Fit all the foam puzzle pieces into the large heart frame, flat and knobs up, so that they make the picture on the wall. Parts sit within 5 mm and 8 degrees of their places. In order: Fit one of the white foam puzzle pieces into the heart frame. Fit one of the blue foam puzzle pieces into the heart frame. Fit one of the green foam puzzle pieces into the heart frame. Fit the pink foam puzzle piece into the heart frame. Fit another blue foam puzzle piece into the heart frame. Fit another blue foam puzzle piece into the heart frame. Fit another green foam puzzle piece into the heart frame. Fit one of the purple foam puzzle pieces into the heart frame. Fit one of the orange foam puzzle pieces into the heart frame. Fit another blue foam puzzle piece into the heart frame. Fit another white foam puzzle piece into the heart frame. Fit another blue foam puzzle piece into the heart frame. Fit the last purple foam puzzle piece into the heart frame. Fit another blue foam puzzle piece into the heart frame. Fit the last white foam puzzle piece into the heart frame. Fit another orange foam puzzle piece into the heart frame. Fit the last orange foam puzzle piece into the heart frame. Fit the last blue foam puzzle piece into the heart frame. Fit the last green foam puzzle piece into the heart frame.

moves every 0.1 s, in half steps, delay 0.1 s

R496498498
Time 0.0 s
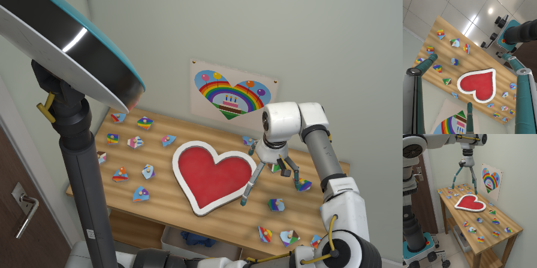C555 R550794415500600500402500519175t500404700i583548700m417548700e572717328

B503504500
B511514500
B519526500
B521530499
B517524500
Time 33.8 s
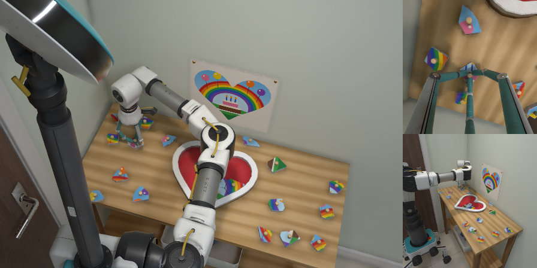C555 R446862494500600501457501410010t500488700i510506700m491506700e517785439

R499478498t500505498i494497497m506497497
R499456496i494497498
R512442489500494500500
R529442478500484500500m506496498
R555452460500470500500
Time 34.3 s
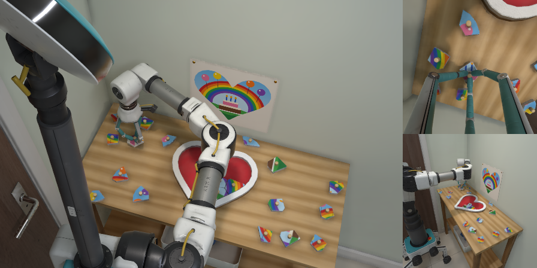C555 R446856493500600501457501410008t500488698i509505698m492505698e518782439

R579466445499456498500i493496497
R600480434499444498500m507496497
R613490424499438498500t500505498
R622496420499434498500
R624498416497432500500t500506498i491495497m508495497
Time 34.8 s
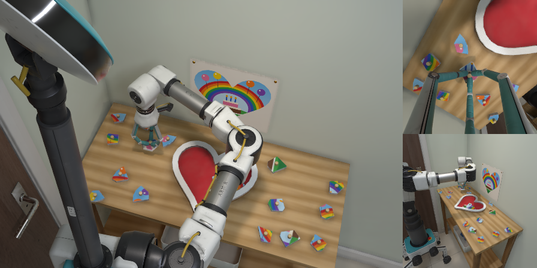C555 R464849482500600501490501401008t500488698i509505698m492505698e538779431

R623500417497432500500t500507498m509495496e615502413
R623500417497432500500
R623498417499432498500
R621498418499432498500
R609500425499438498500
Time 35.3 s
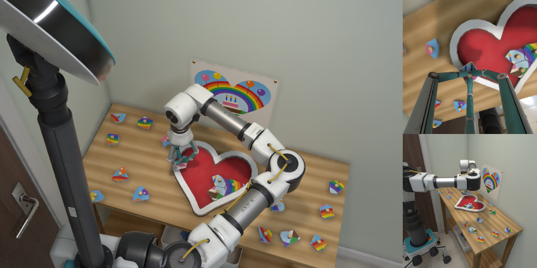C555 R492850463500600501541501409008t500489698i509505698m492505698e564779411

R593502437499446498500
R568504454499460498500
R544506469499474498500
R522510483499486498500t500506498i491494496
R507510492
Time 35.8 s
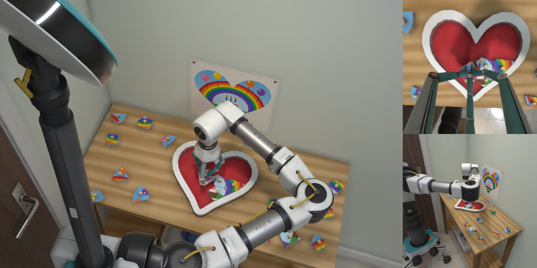C555 R511851450500600501571501430008t500489698i509505698m492505698e577781391

hold
hold
hold
hold
R498510497500502500500
R499520496500506500500
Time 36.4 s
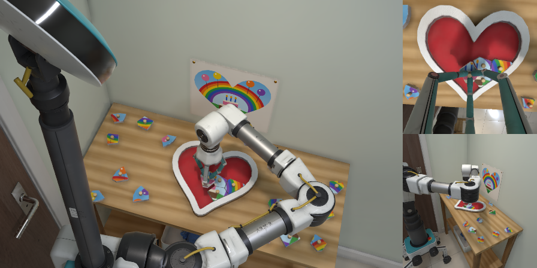C555 R512852450500600501573500432007t500489698i509505698m492505698e578782390

R499528496
R498526497
R496522498
R496518498t500505499i493495497m506496498e504502495
R499512498t500502499i498498499m502498499
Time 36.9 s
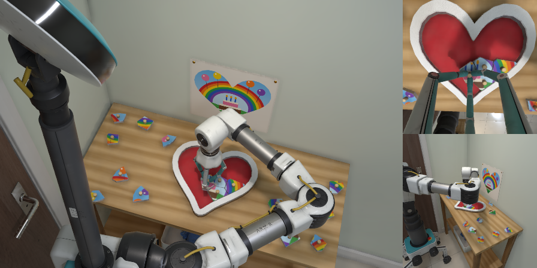C555 R512858449500600501571500430007t500489698i509505698m492505698e578784389

R499506498t500499500i501500500m499500500
Rt500499500i501501500m499501500
Rt500498500i501501500m499501500
Ri502501500m498501500
Rm499501500
R497498500t500499500i503502500m497502500
R497494500t500497501i504503501m495503501
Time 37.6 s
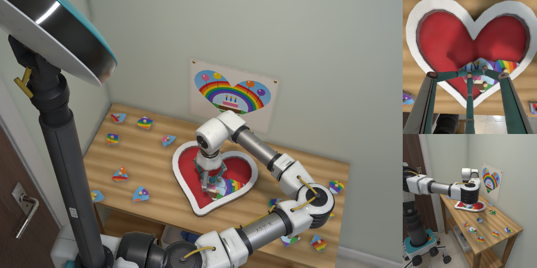C555 R512860449500600501571500430014t500485698i512506699m489506698e578784389

R497482500t500495501i505503501m494503501
R494466499t500499501i501501501m498501501
R482462499
R464468502t500501500m501499500
R434478505499498498500
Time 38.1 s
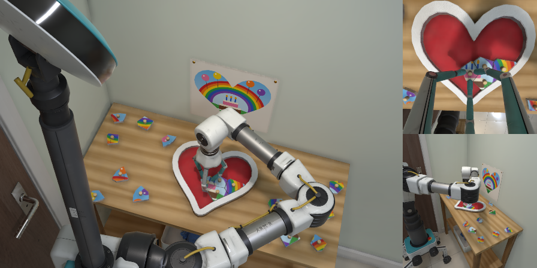C555 R512856449500600501571501430022t500483699i515509700m484509700e578782390

R404486510
R377492513500496500500e439496592
R362496514e422496599
R355496515500496500500e413496601
R354496516e401500598
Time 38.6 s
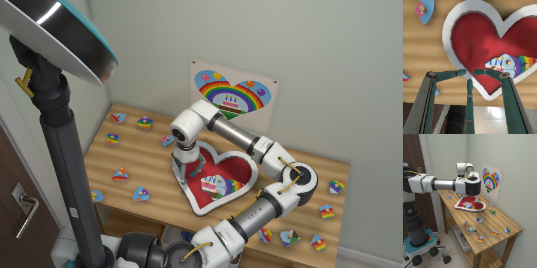C555 R491853452500600500573500431022t500483699i515509700m485509699e567781407

R352498514500496500500e396502592
R354498516e395502583
R354498516501496502500e387502576
R355498515
R368500512
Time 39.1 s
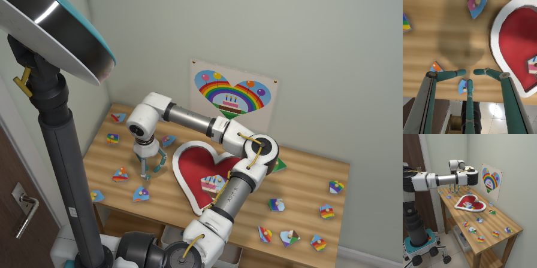C555 R459853456501600500574499433022t500483699i515509700m485509699e543780428

R386504509501498502500
R418508507
R444510505501498502500
R471512502
R487510500
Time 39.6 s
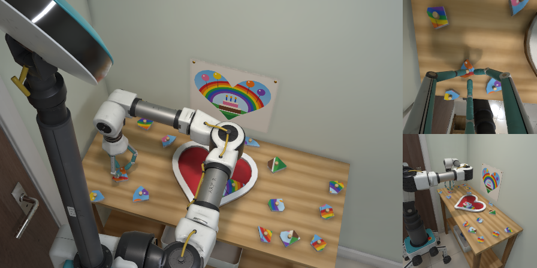C555 R436854459500600500575499434022t500483699i515509700m485509699e522781438

R496508498
hold
hold
R499498498
hold
R499500498i499499500
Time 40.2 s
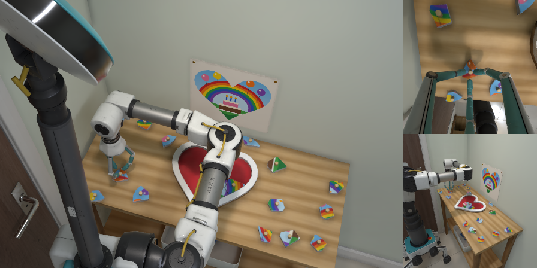C555 R435856459500600500575500434022t500483699i515509700m485509699e521782438

R500512497t500504499i494496498m506497498
R502526496t500502500i498499500m502499500
R502532496t500501500i498499500m501499500
R499528498t500505499i494497498m506497498
R497516500t500504500i497498500m503498500
Rt500503501i498499501m502499501
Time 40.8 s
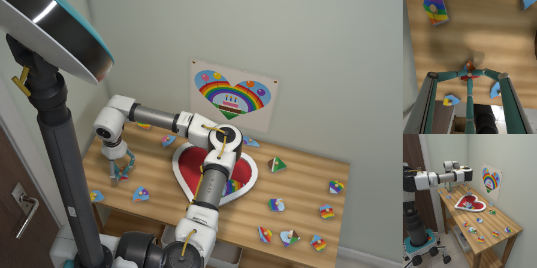C555 R436861459500600500575500434012t500486699i510506699m489506698e522785438

Rt500499500i499499500m500499500
Rt500504498i493496497m507496497
Rt500507497i489494495m511494495
R499494498i490495496m510495496
R499476498
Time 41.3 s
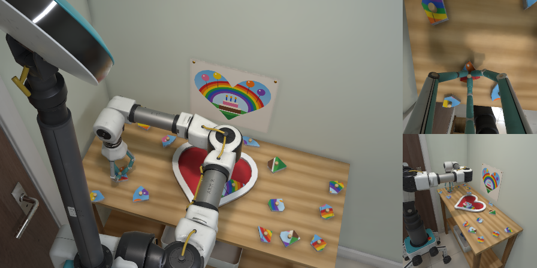C555 R435862459500600500575500434008t500488698i508504698m491505698e522786438

R502456499
R513444500502502499500
R535444503502506499500
R567454509500512500500
R597466512500516500500
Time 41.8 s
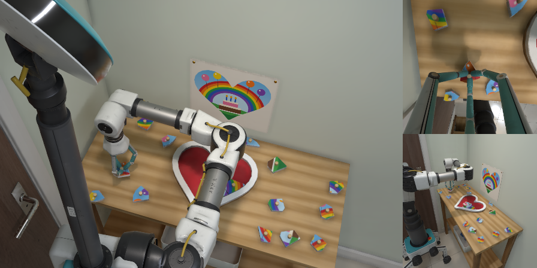C555 R439853459500600501574500433008t500488698i507504698m491505698e524781437

R623480517500520500500
R642490518499524498500
R650496519499526498500
R653498519499526498500e610498424
R651498521500524500500
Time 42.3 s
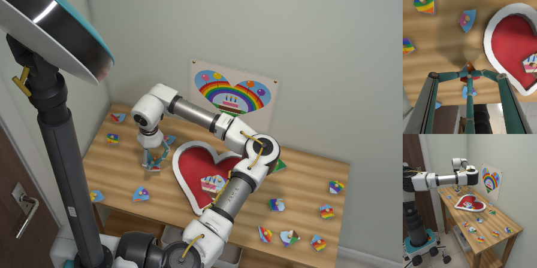C555 R468849463500600500562500421008t500488698i507504698m491505698e546780426

R651498521500524500500
R650498519499526498500
R650498519499526498500
R651498521500526497500
R649498520500524497500
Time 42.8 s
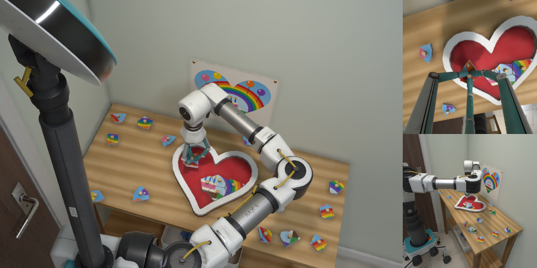C555 R502849467500600500545500411008t500488698i507505698m491505698e566780408

R636500517500524497500e544498436
R617502514502520499500
R586504510502514499500
R556506508502510499500
R528508504
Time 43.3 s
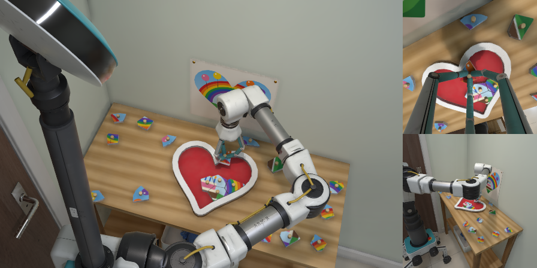C555 R529850471500600500531500405008t500488698i507505698m491506698e575780395

R510508503
hold
hold
R496498498
Rm509494496
hold
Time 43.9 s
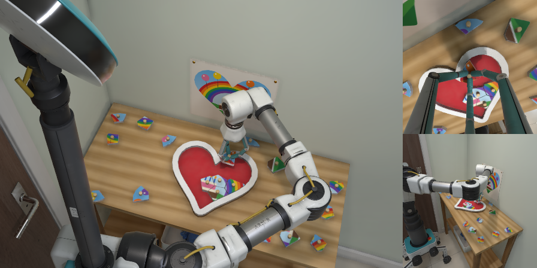C555 R532852471500600501530501404008t500488698i507505698m491505698e576781394

R498500497
R499508496
R501518494
R501524494
R499526496
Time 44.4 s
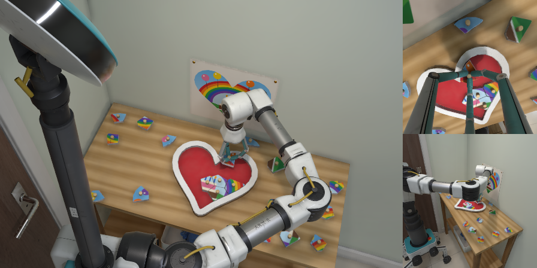C555 R532854471500600501530501405008t500488699i507505698m491505698e576782393

R499522498
R499518498t500505498i493496497m506496497
R499512498500500500500t500502499i498499499m502499499
Rt500499500i501500500m499500500
R499502498t500499500i501501500m499500500
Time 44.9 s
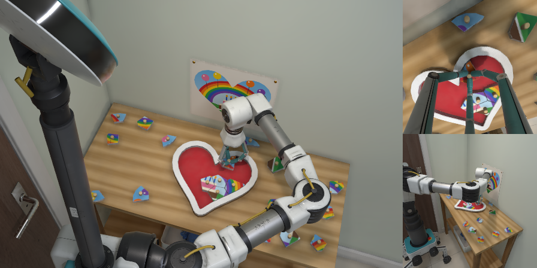C555 R532859471500600501530500405009t500488698i508505698m490506698e576784393

Rt500498500i502501500m499501500
Rt500498500i502501500m498501500
Rt500498500
Ri504502500
R496494498t500497501i506503501m496502501
R496480498t500495501i506503501m495503501
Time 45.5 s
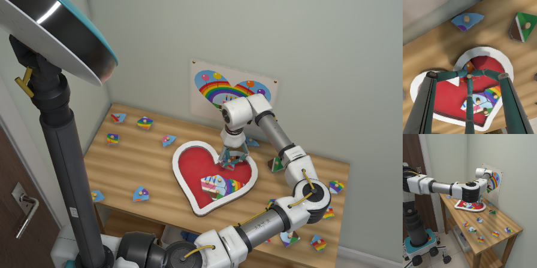C555 R532859471500600501530500405015t500485698i511507699m488507698e576784393

R493466498t500499501i501501501m498501501
R481462492t500501500
R462468483
R434478472
R405486461500498500500
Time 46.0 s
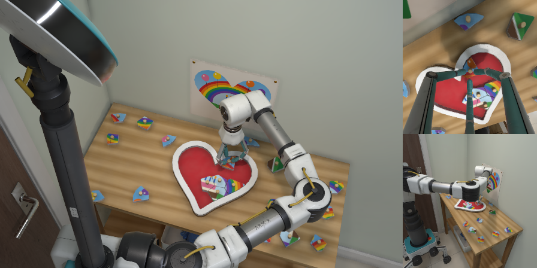C555 R530854470500600501530501404022t500483699i515509700m485509699e576782393

R380492451e480494533
R364496443
R356496439498498501500
R352496437
R353498439498498501500
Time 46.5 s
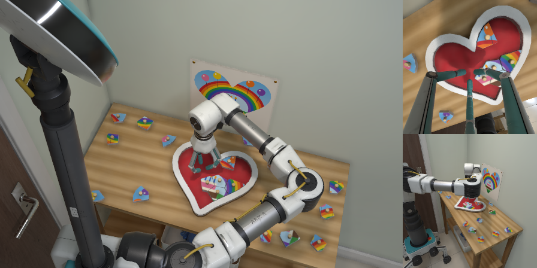C555 R505853460500600501531501405022t500483699i515509700m485509699e571781401

R353498439
R353500439500498500500e425496577
R356500439
R369502444500498500500
R387504450
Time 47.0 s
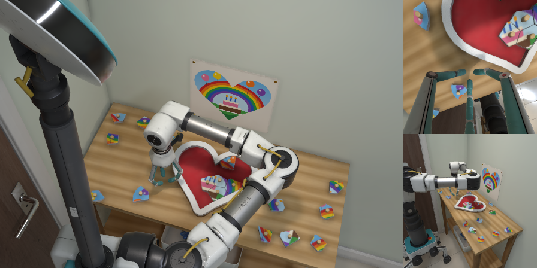C555 R472853447501600501532501405022t500483699i515509700m485509699e556780419

R417506463
R443508475
R470510487
R487512492
R495508496
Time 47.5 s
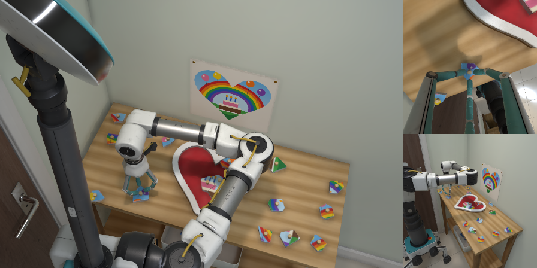C555 R455855440501600501532501405022t500483699i515509700m485509699e542781429

hold
hold
hold
R500514500t500502499i496497498m503499499
R502526499t500506498i491494497m508496497
R502534499t500503500i498499500m503498500
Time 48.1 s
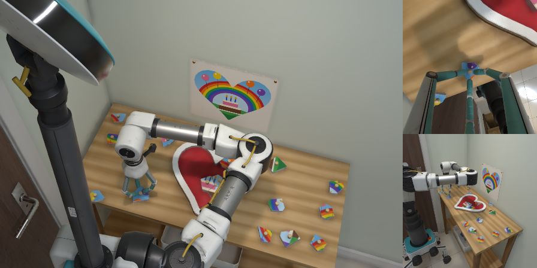C555 R454856439500600501532501405020t500483699i514508699m485508699e542783429

R499526498t500501500i498499500m502499500
R496516498t500498502i502501502m498501502
Rt500503501i498499501m502499501
hold
Rt500502499m501499499
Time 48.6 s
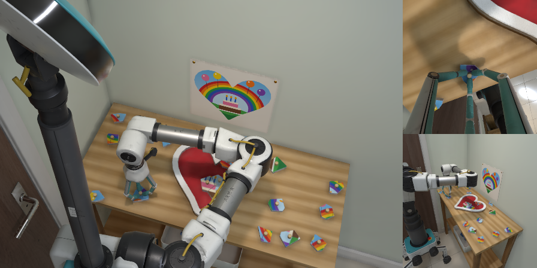C555 R455862439500600501532500405012t500486700i510506699m489506699e542786429

Rt500505498i493496497m506496497
Rt500509496i488493494m511493495
Rm512493496
R499494498i490494496
R499478498
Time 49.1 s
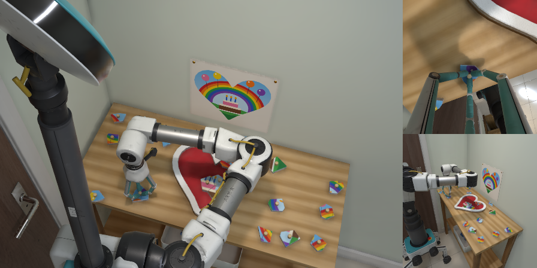C555 R455862439500600501532501405008t500489699i507505698m490505699e542786429

R500456500
R514444505500508500500
R531442511500520500500
R563454520500540500500
R587466529500556500500e576480445
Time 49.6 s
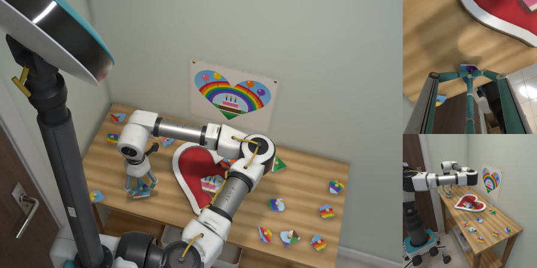C555 R457854440500600501528501404008t500489698i508505699m491505699e544782427

R613482540500572500500
R630490545500582500500
R636496547499588498500
R639498547499588498500
R638498549499588498500
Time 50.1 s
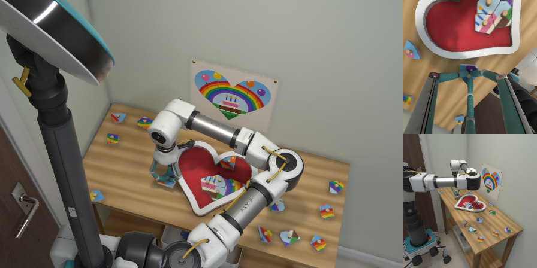C555 R482849449500600500475500403007t500489698i507504698m491507699e562779412

R639498547502590499500m510491495
R639496547502590499500e551498426
R639496547502588499500e542496436
R638496549502588499500e533498445
R635498548502586499500e526502455
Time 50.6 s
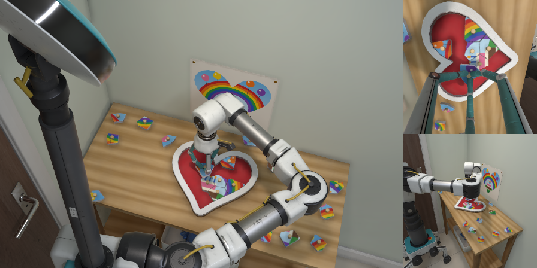C555 R513849459500600500419500441007t500489698i507504698m491506699e575780395

R624500544502580499500
R608502536502568499500t500508498m510490495
R578504526500550497500
R551506517500534497500
R524508509500518497500
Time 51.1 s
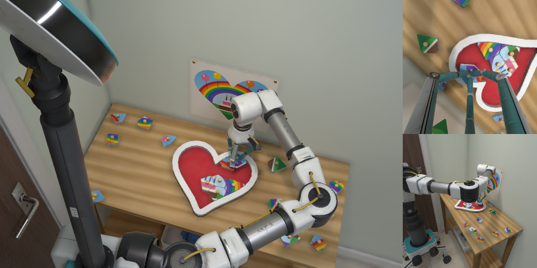C555 R540850468500600500400500494007t500488699i506503698m491505699e579780388

R510510503i492496497m510490495
hold
hold
hold
hold
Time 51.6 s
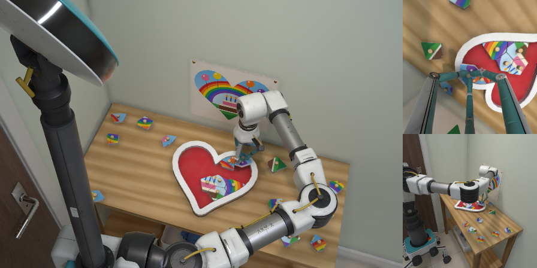C555 R543852470501600500400501502007t500488699i506503698m491505699e579781388

hold
R495508496501492502500
R492518493501484502500
R492526493
R495524496500492500500i493497497m510490494
R496522498
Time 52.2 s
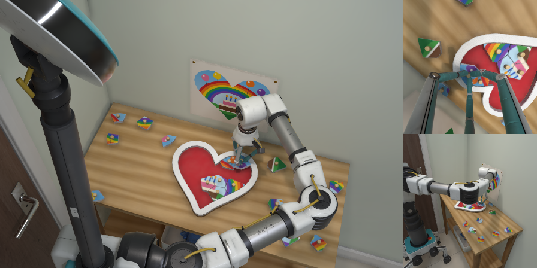C555 R542856469500600501400500495007t500488699i506503698m491505699e579782387

R499518498t500507498i495498498m508492496
R499512498t500502499i498499499m503497499
R499506498t500499500i501500500m500500501
Rt500499500i501500500m499501500
Rt500498500i502501500m499501500
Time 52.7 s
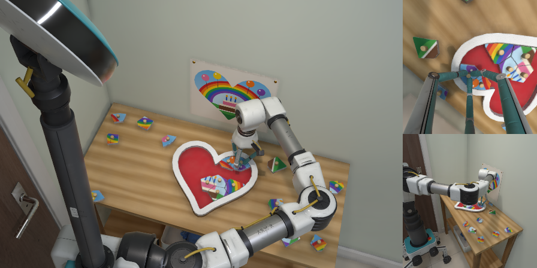C555 R542859469500600501400500494009t500487699i507504698m489506699e579783387

Rt500498500i502501500m498501500
Rt500496500i503502500m497501500
Rt500498500i505503500m497502500
R497494500t500499500i505503501
R497482500t500497500i506504501m496503500
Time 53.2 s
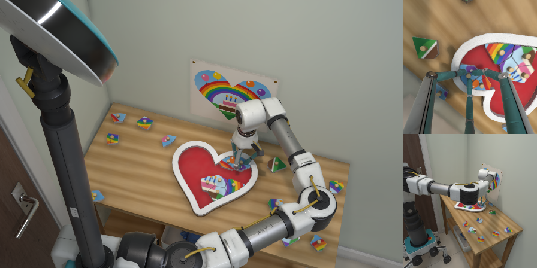C555 R542859469500600500400500494018t500483699i512507699m486508699e579784387

R494466499t500500501i502501500m499500500
R481462502t500501500
R462468506i499500500m501499500
R430478513
R403486521e468492557
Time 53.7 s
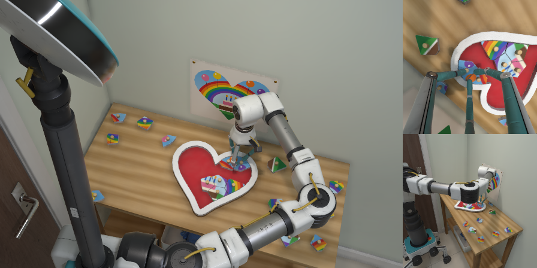C555 R539854470500600501400500495022t500483699i515509699m485508699e579782389

R377490526e454492575
R360494531e445494582
R350496531
R349498532500498500500
R350498531
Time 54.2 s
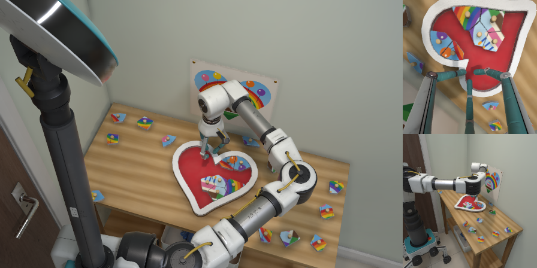C555 R511853477500600500400500494021t500483699i515509699m485508699e568780405

R351498533
R350498531
R349498532
R349498532
R350498531e384496566
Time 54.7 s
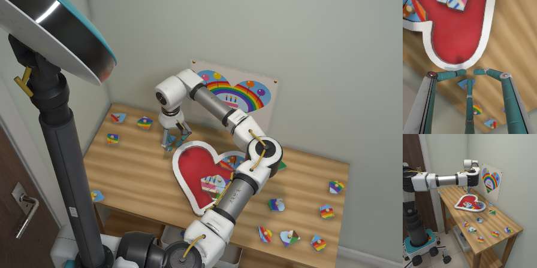C555 R478853485501600500400501493021t500483699i515509699m485508699e548781425

R350498531
R351496533
R351498533
R353498531
R365500527503498500500
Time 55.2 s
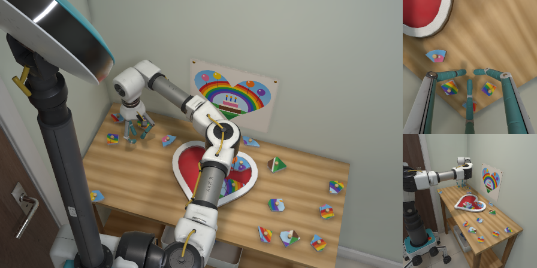C555 R445853493500600499400500494021t500483699i515509699m485508699e520780439

R383504524
R415508517
R444510512
R471510505
R488510501
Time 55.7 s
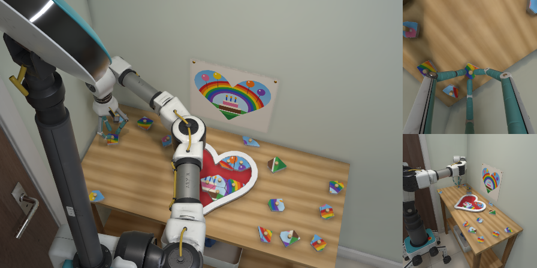C555 R425854498501600500400501493021t500483699i515509699m484508699e496781443

R496508498
hold
hold
hold
R500512497
R502526499t500504499i495497499m506497499
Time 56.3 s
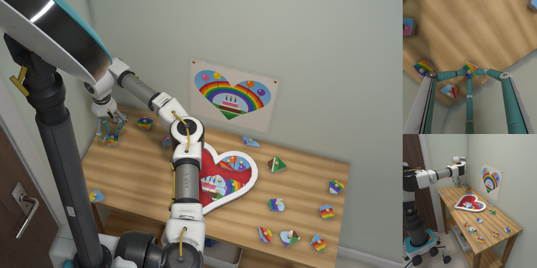C555 R424856498500600501400500493021t500483699i515509699m485508699e495782443

R502532499t500501500i499499500m502500500
R500526500t500504501i497498501m504498501
R497516500t500503501i497498501m503498501
Rt500505500m504498500
Rt500503499i496498499m504498499
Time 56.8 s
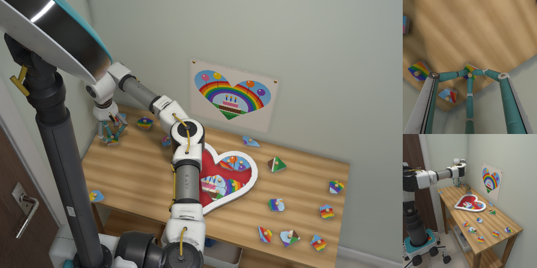C555 R424861498500600501400500493012t500488700i511507700m489506700e495785443

Rt500507497i492495496m508495496
Rt500510496i487492494m513492494
R499494498i488493495m512493495
R499476498
R500456497500498500500
